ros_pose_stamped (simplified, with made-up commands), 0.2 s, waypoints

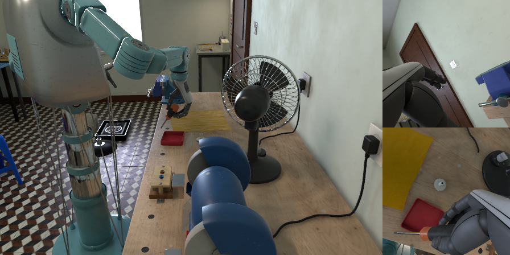R 286 -347 143, -36 49 -79, 45 -65 -61, 22, tips 15 28 125, 21 65 126, 4 66 125. L 366 305 133, 71 -22 -67, -70 -10 -71, 96, tips 15 12 123, 21 -106 124, 4 -106 125. Base. Camera -335 -1312 577, 54 74 -41, 80 -60 -2
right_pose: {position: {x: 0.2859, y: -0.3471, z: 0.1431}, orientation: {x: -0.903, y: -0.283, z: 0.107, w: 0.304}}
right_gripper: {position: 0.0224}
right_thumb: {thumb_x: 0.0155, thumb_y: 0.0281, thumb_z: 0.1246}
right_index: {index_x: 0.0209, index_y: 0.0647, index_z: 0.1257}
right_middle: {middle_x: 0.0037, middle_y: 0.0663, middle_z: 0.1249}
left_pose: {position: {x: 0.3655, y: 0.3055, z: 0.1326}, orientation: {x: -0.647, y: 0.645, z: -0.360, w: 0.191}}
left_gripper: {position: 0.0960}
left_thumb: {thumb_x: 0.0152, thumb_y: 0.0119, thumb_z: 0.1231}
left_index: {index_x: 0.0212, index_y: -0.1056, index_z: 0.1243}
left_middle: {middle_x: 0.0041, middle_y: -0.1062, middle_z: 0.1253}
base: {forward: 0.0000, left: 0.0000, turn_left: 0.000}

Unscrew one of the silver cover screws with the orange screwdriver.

right_pose: {position: {x: 0.2699, y: -0.3529, z: 0.1466}, orientation: {x: -0.910, y: -0.273, z: 0.141, w: 0.279}}
right_gripper: {position: 0.0077}
right_thumb: {thumb_x: 0.0175, thumb_y: 0.0485, thumb_z: 0.1185}
right_index: {index_x: 0.0203, index_y: 0.0513, index_z: 0.1215}
right_middle: {middle_x: 0.0040, middle_y: 0.0602, middle_z: 0.1229}
left_pose: {position: {x: 0.3653, y: 0.3057, z: 0.1326}, orientation: {x: -0.647, y: 0.645, z: -0.359, w: 0.191}}
base: {forward: -0.0001, left: -0.0002, turn_left: 0.000}
